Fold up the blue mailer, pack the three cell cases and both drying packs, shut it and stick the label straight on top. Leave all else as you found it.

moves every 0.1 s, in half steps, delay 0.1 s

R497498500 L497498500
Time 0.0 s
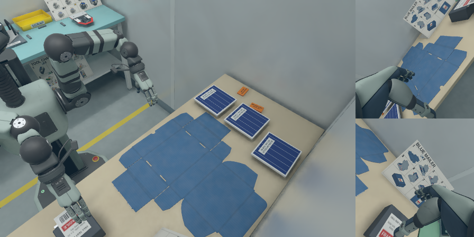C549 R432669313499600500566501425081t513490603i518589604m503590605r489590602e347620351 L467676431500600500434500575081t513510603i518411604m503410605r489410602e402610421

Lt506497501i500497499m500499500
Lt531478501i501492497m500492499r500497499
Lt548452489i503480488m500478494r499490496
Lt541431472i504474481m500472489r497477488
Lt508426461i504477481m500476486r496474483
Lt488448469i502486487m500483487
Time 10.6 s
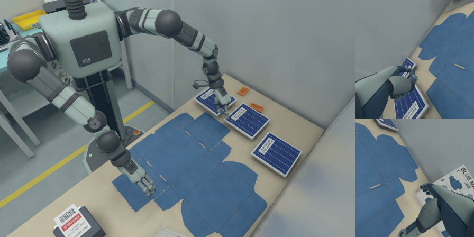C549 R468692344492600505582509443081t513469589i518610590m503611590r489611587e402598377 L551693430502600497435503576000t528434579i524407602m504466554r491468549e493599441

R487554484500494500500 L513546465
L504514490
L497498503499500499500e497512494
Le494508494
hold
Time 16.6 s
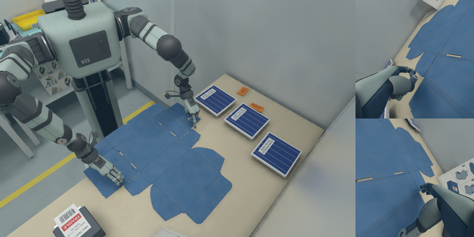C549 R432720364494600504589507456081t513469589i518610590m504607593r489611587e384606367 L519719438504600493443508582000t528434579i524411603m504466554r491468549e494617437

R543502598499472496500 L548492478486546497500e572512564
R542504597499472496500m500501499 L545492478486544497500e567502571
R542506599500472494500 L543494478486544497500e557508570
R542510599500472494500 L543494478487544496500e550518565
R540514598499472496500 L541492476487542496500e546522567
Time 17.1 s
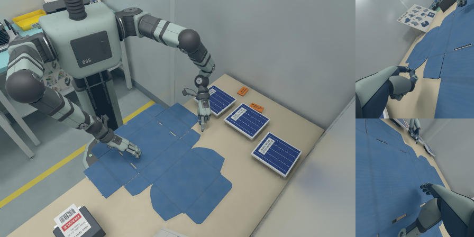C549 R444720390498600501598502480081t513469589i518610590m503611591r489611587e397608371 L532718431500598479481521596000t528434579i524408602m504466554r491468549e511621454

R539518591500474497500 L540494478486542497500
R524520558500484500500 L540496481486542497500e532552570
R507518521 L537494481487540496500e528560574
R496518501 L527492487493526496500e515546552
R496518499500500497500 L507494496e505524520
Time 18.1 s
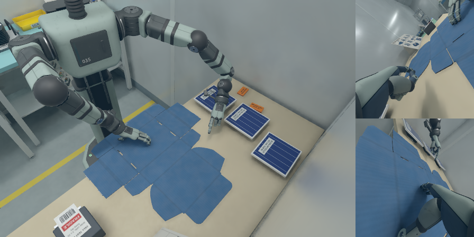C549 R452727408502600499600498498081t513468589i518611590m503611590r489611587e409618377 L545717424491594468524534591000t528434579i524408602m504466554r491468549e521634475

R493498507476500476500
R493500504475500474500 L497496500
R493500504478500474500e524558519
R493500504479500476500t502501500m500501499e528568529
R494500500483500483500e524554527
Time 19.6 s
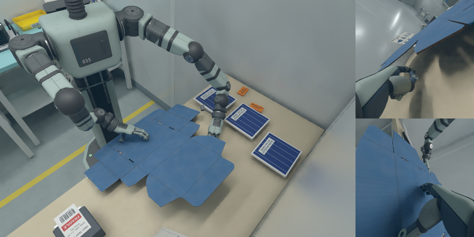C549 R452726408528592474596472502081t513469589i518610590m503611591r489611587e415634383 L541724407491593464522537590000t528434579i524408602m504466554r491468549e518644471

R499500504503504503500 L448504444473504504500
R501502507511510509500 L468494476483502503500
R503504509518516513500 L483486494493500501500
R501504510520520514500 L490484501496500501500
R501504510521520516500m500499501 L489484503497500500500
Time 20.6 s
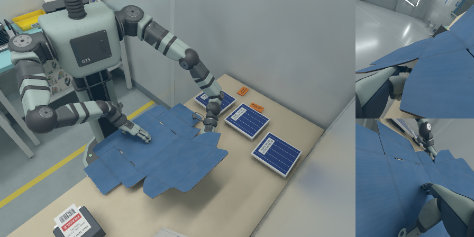C549 R454727414503600500595497469081t513469589i517611589m503615587r489611587e394643371 L529722395485583446522556580000t528434579i524408602m504466554r491468549e514652468

R494518503534510492500i501499501 L469452520484530504500e497530525
R494518503534508489500i500499501m499491507r500499501 L463458519489532506500e493540527
R496518504534508489500t502500500m498490507 L464466518496534501500e491532517
R496516504534510489500t503500500i499500500m497489507r498498503 L467472515503534497500e496514504
R494518506534510486500m496489507r497497504 L460474514507534496500e510472490
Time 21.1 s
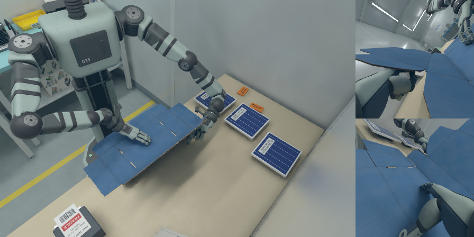C549 R455727416516595527591496459081t511469588i518610590m506615589r492613585e381647367 L520711399466577446541564565000t528434579i524408602m504466554r491468549e513658473

R494518506534510486500t503500501m496488507 L450478512510532493500e523430478
R493518507533508488500r496495505 L440488514513528487500e523400461
R493518507531508489500m495488506r496494505 L436498518516524485500e512392452
R491518508533508488500r495493505 L439510521519518482500e499398453
R493516510534510486500t499501501m494489505r495492506 L439524521520518478500e485412453
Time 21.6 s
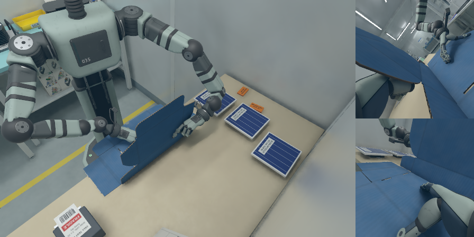C549 R456726417535580549586493450081t515468589i518610590m506611591r494615585e370654368 L507708404462585464563552558000t527434579i524408602m504466554r491468549e517639466

R493516510528508492500t499501500r492491506 L439534524521516473500
R491518508517504500500t498501500m493490504r491491507 L446536525521510473500
Rm493491503r490490507 L462528524519506476500i502500500
Rm493492503r490489508 L483514514510502487500
Rr489489508 L494504506504500496500
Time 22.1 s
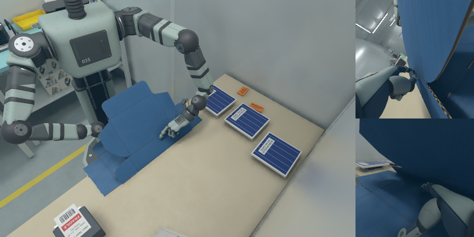C549 R457725417545569557583491445081t514469588i518610590m505608592r494614585e366659370 L495716410479596483577527558000t528434579i523407602m504466554r491468549e510621452

Rt498501501m493493502r489488508 Li502501500
Rm493494502r490488508
Rm494495502r490487509 Li503502501
Rr490486509 Li503503501
Rm494496501r489486509
Rm494497501r489485509 Li504503501
Rr489484510
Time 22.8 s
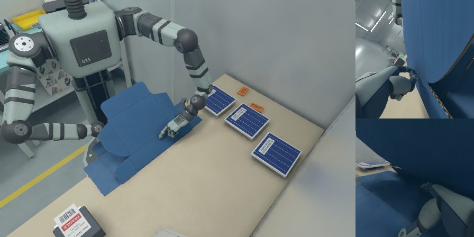C549 R457725417545569557583491446081t513469589i518610590m504608592r493614585e366659370 L495716411480597484577526559000t528434579i523406601m504466554r491468549e509619451

Rm494498501r488484510 Li504503501
Rm494499501r488483510 Li504504501
Rm494499500r488482510
Rm494500500r487482511 L514494503501498499500
Rr487481511 L551480506503492497500
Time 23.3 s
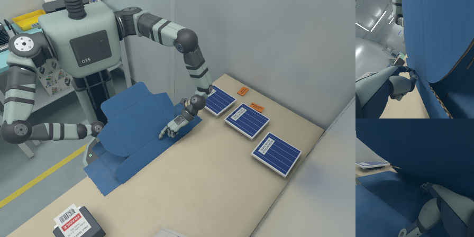C549 R457725417545569557584490446081t513469589i518610590m503608592r492614585e366659370 L495716410480597484577526559000t528434579i524407602m504466554r491468549e509619451

R487522507507502510500m495501499r487480511 L579474515503488494500
L589478528504488493500
Rm496502499r487479511 L587488540506490494500
Rm497502499r486478511 L587494546506490494500
L583500553506492494500
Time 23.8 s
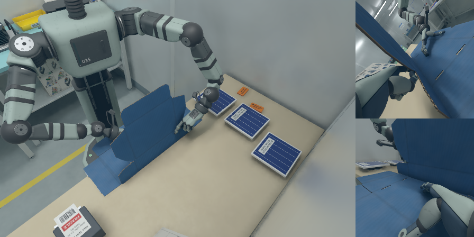C549 R457724418545569557583490446081t513469589i518610590m501609592r492614586e366659370 L515712416485598486572520567000t528434579i527410602m504466554r491468549e515617460

Rm498502499r486477512 L576502560504494496500i499499500
Rm501501499 L573502563503494497500
Rm502501499r486476512 L574500564503494497500i499499500
L545500560504496496500i498499500
R487524507r485475512 L484498547506496494500
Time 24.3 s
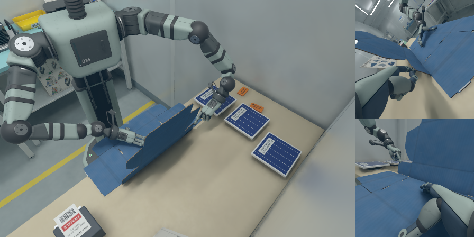C549 R457724417545569556583490446081t512469589i518610590m502610591r491613586e366659370 L536712433489599489568515572000t528434579i526409602m504466554r491468549e522624475

Rt499500501 L436494535507494493500
Rr485475511 L419490538509490492500
Rr485474511 L416490543510490490500
Rt497501501 L413492546511492492500e461452446
Rt497501500r484474511 L419494543510492493500
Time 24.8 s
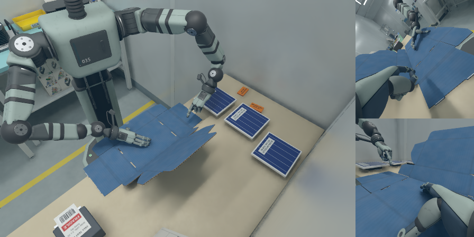C549 R457724417545569556583490446081t513469589i518610590m503611590r491612587e366659370 L523711445497600495563506577000t528434579i524408602m504466554r491468549e517608466

L447494526
hold
Rt499500500r484473511 L496500501501500501500
L499500499
hold
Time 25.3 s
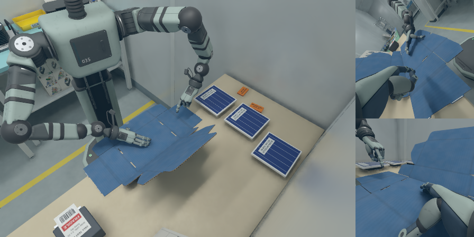C549 R457724417545569556583490445081t512469589i518610590m503611590r491612587e366659370 L512710451500600500560500580000t528434579i524408602m504466554r491468549e512603460

Rr483473511 Lt500507508i499497498m500500504r500500501
Lt499531524i497491494m500494523r500501512
Lt493569524i495487491m500468541r499485539
Lt486585502i495486490m499437535r498445545
Rt499500500 Lt487565488i496490493m499430512r498421523
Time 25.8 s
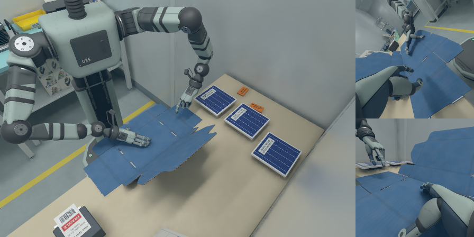C549 R457724417546569556583489445081t512469589i518610590m503611590r491612587e366659370 L512710451500600500560500580022t527464603i521400597m504460579r491469566e512603460

Rr483472511 Lt492535484
hold
Lt500504496r500491494
Lt501502498
hold
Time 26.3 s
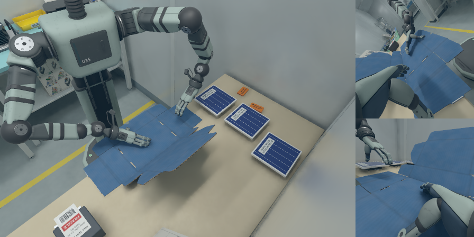C549 R457724417546569556583489445081t513469589i518610590m503611590r491611587e366659370 L512710451500600500560500580081t514531591i517390590m503390591r489391589e512603460

R486522508t499501499 Lt497500499
R487500510r483472512 Lt498500499
R484472510
R486462508
R487464510506500506500t501499500r492482505
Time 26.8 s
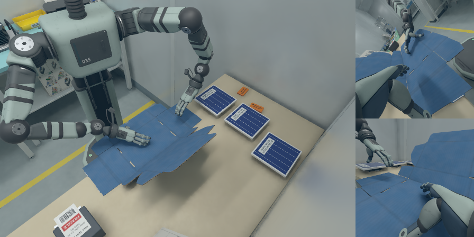C549 R457720418544570556583491445081t512470589i518610590m503611590r481601594e365656369 L512710451500600500560500580081t512531589i517390590m503390591r489389588e512603460

R470480524490494496500r497493501e476500501
R443500539475486486500r507516495e455528517
R427514546465484481500r511522492
R426518545462484478500r510520492
R433524540461484477500r506512493
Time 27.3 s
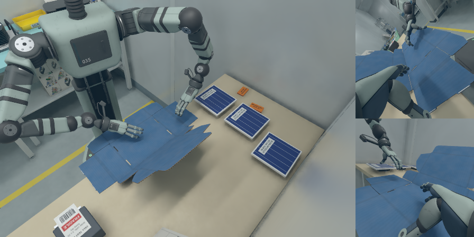C549 R446717424545575549586478454081t513469589i517610590m503611590r480598595e356659370 L512710451500600500560500580081t513531589i517390590m503390591r489389588e512603460

R437530539461484477500r506507496 L494502497
R439532538461484477500 L473510476500502500500
R440532536461484477500r503501499 L448516453500506500500
R440534536462484478500e471530534 L434520441501508499500
R440538536462484478500 L431522439501508499500
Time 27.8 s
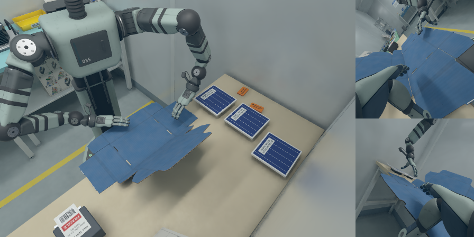C549 R429725434556578528583447481081t513469589i517610590m503611590r489611588e346669379 L507712446500600500562500579081t513531589i517390590m503390591r489389588e509604456

R442550535461484480500 L431522439500506500500
R447562532461484483500 L433522440500506500500
R469572520473490490500 L434522441500508500500
R490574507 L434522439499508499500
R507562493 L435524440499506499500
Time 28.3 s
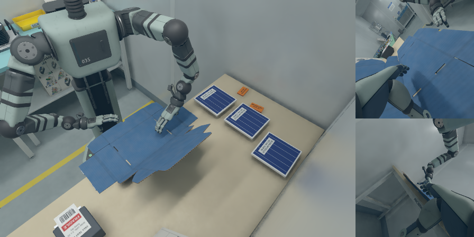C549 R416740441567574511573433513081t513469589i517610590m503611590r489611588e344679390 L489718429500600501567499574081t513531589i517390590m503390591r489389587e498607442

R516544485 L438526443501506499500
R526518475 L461524466
R531498469 L486522489500502500500
R536490465e509486477 L499520501
R533490468 L501520504
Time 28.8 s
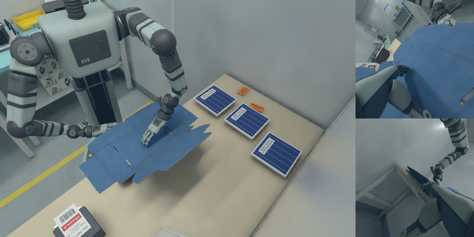C549 R421749435567574511573433513081t513469589i517610590m503611590r489611588e348682392 L476725417501600502571498571081t513531589i517390590m503390591r489389587e489612435

R521494479 L501514504
R507498493
hold
hold
Lm500502503
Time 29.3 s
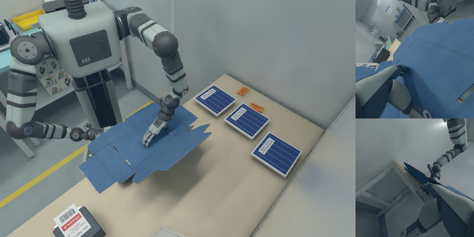C549 R425748431566574511573433513081t513469589i517610590m503611590r489611588e349680390 L477727417500600500571500571081t513531589i518389589m504388589r489389587e491614435

Li500501500m500503503
hold
R501500499 Lm500503504
Li500501501m499504504
hold
Lm499504504
hold
R490492507 L500512503
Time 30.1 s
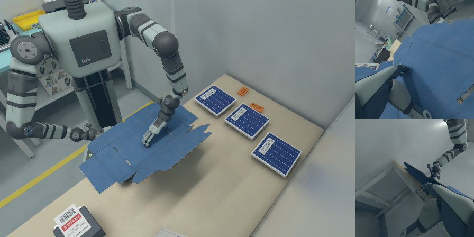C549 R426748431566574511573433513081t513469589i517610590m503611590r489611588e350680389 L477726417500600499571500571081t513531588i518390590m504388590r489389587e491614435

R473476518 L500514503t500499501m499505504
R464460521500500503500 L500516503
R470448512499500510500m501500500 Li500500499
R483440503497500517500
R494436494498500521500
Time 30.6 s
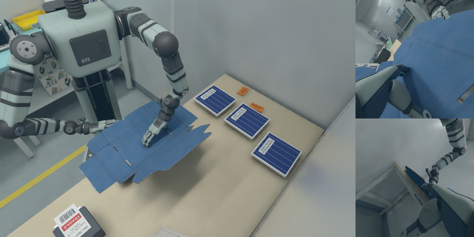C549 R419740434563577511576436513081t513469589i517610590m503610591r489610589e345676386 L477727417500600499571501571081t513532588i518390590m504388590r489389587e491615435

R504434484497500523500r500503498 Li500500501m499506505
R513434476496500524500e488436459 L500516506t499499502i500500501m499506505
R521440470497500525500r499504497e495436460
R530444465497500525500r499505496e510436459 Lm500507506
R537454458494500525500e526434458
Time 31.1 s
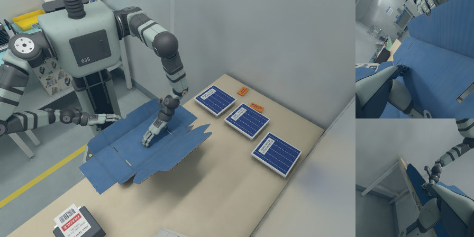C549 R421723429542590508589457515081t513469589i517610590m504610591r491608590e342660374 L477726416500600499570501571081t513531589i518390590m503388590r489389587e491615435

R544468451496500527500r498506495
R547482448496500527500r497506495
R549498447496502527500r496507495
R541506454496502524500r495507495 Lm500508506
R523506472
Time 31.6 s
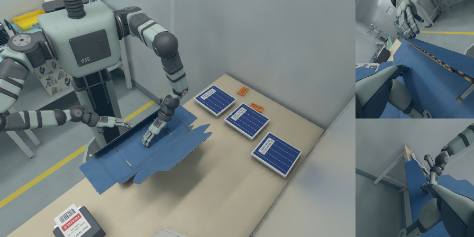C549 R431718417519598504596480518081t513469589i517610590m504610591r492612587e356641364 L477726416500600499570501571081t513531589i518390590m503388590r489389587e491614435

Rr495503498 Lm500509506
Rr494501500
Rr495499501
R504502496r495498502 Lt498499501
Rr495497502 Lt498499501m501510506
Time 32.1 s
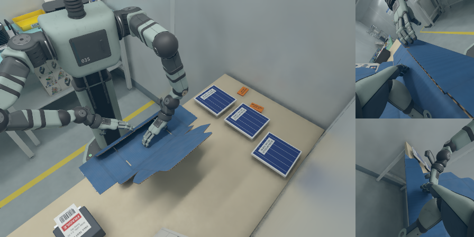C549 R432718415516599503597484518081t513469589i517610590m504610591r490615584e361637363 L477726416500600499570501571081t513531589i518390590m503388590r489389587e491614435

Rr495496503 Lt499499500
Rr495496503
Rr495496503
R487498493499500504500r496496503
R460486491499496510500r496495503 Lm501510506
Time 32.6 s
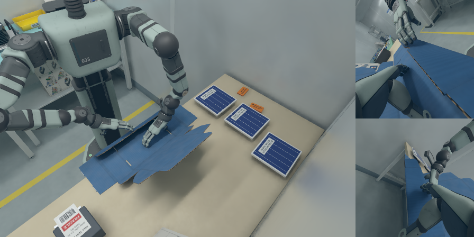C549 R432718415516599503597483518081t513469589i517610590m504610591r489614585e361637363 L477727416499600499570501571081t513532588i518390590m503388590r489389587e491615435

R436486490500490511500r498495503 Lm501511506
R427496491500484508500r499496503 Lt498498502
R425508487500480503500r499498502e418484516
R431516475500478500500r500500501e419486521
R445516473501480501500e445484518
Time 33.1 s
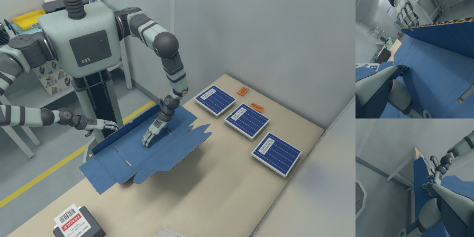C549 R417716413511599503595489530081t513469589i517610590m504610591r487608589e346629364 L476727416499600499570501571081t513532588i518390590m503389590r489389587e491615435

R473510484
Rr501501499
Rr501502499
Rr501502499 L501516507m501511506
Lt499498502
Rr500501499
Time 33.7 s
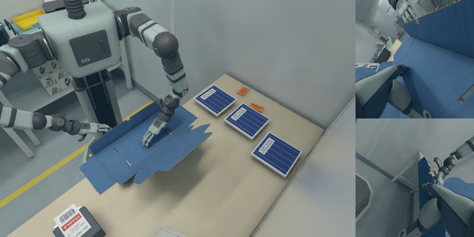C549 R410718409510599505592489538081t513469589i517610590m504610591r489611589e338627366 L476726416499600499570501571081t513531588i518390590m503389590r489389587e491615435

R503500500r500501499
Lt499498503m501511507
Rr500501499
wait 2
L501500507
Rr499501499 L503484503e482482493
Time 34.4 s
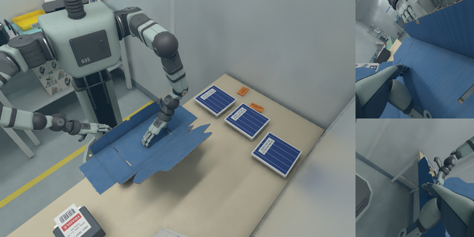C549 R410718409510599505592489538081t513469589i517610590m504610591r490611588e339627366 L476726416500600499570501571081t513531589i518390590m503389590r489389587e491614435

Rr499501499 L517486483503512497500t499499501m502510505
L531494463503520497500t500501499m501505502
R500498503 L540500455501524499500t501501498m500494497
L539502456500522500500t501501498m499493496
Rr500499500 L531500466500512500500m498491495
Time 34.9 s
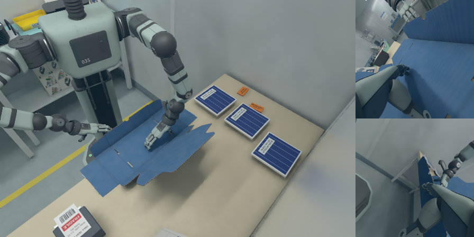C549 R410718409510599505592489538081t513469589i517610590m504610591r489612587e338627366 L482724409501600501579498562081t512530590i518390590m505398596r489389587e490614435

Rr500499501 L524498479
L521498485499498499500
L518500487m500499499
L511500494500498500500
L499500504500496500500
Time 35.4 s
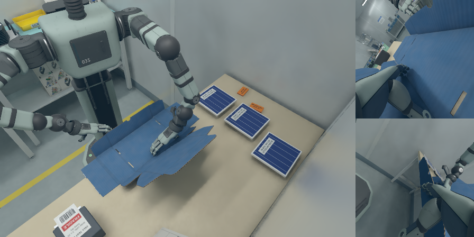C549 R410718409510599505592489538081t513469589i517610590m504610591r489611588e338627366 L489724402502600501581498558081t513531589i518390590m503389591r489389587e493617436

L470498529500488500500
L442498555500480500500
L429496567500476500500
L432498567500478500500
L460506542500486500500
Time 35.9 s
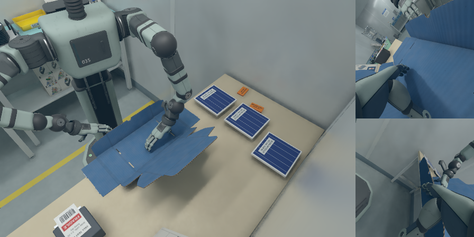C549 R410718409510599505592489538081t513469589i517610590m504610591r489611588e338627366 L479724412501600502573498569081t513531589i518390590m503389591r489389587e489612434

L489512514
L500516503
L501516501
hold
hold
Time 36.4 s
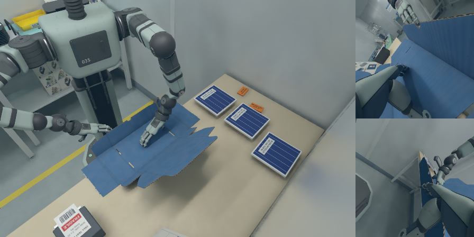C549 R410718409510599505592489538081t513469589i517610590m504610591r490611588e339627366 L474726417501600501568499573081t513531589i518390590m504388589r489389587e489613434

Lm500502502
L500508503m500502503
R496500499497496503500 Lm500503503
R469502488493484510500 L500512503
R442506473489470517500 L500516503m500503503
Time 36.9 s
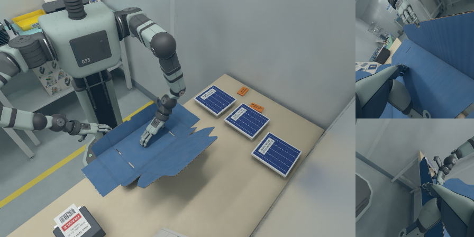C549 R410718409509599504591490539081t513469589i517610590m504610591r490611588e339627366 L474726417500600500568500573081t512531588i518390589m503388589r489389587e489614434

R440504447487466521500 L500516503m500503504
R448502427486468523500 L500516503m500504504
R460498416486470523500 Lm500504505
R474496414487474521500 Lt501500501
R506494424493484513500e541478490 Lm499505505
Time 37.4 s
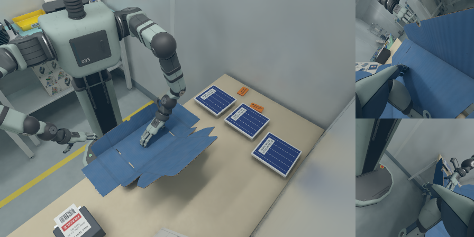C549 R395719394493599492576511564081t513469589i517610590m504610591r489611588e339615367 L474727417500600499568501573081t513532588i518390590m504388589r489389587e489614434

R542494440 Lm499505505
R561490454500498500500 Lm499505505
R572486462501496499500 Lt499499501
R578486479503496497500r500501499 Lm499505505
R579488495
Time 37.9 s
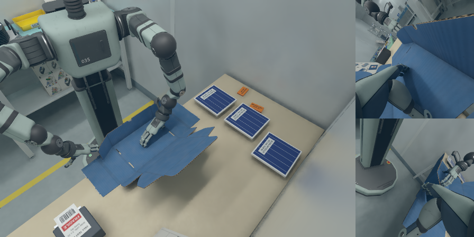C549 R405717377488599489570516570081t513469589i517610590m504610591r490611588e353611364 L474727416500600499568501573081t513532589i518390590m504388590r489389587e490614434

R575492513501498499500r499501499
R572496530501496499500 Lm499506505
R562500549500496497500e550514499
R549506561500496497500 Lm499506506
R525512571m499501500 Lm498507506
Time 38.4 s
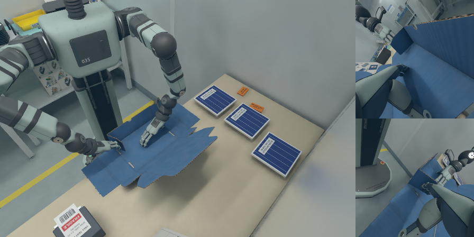C549 R425716383490599490568514572081t513469589i517609590m504610591r489611587e369612363 L474727416500600499568501573081t513532589i518390590m504388590r489389587e489614434

R508514571500498500500
R501510547i501501499
Ri501501499
Ri501501499
Ri501501499 Lm498508506
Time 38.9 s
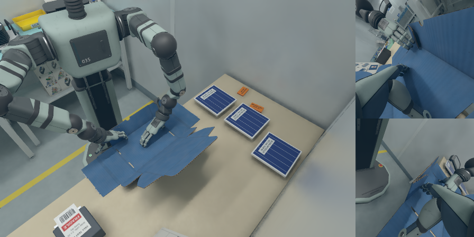C549 R428718396491599489567514573081t513469589i517610590m503611591r489611587e376615363 L474726417500600499568501573081t513531589i518390590m503388590r489389587e489614434

R497500500
R499500493
R499502453501512499500i501500500 Lt500499502
R495502412503526497500i501500500
R477498397504532496500
